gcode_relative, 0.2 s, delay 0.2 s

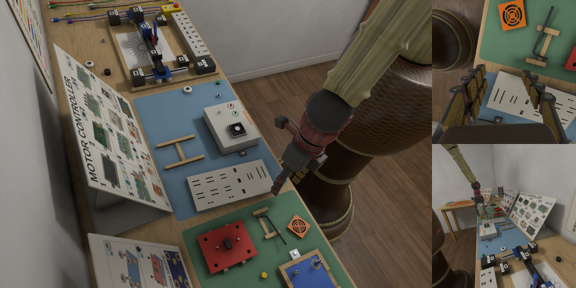R 500 249 89, 0 0 -100, 90 43 0, 60. Base. Camera 839 538 755, -24 -54 -81, -96 27 10

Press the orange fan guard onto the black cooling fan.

G91 G1 X-9.6 Y33.5 Z-10.1 A-0.2 B-0.4 C2.8 S59.7
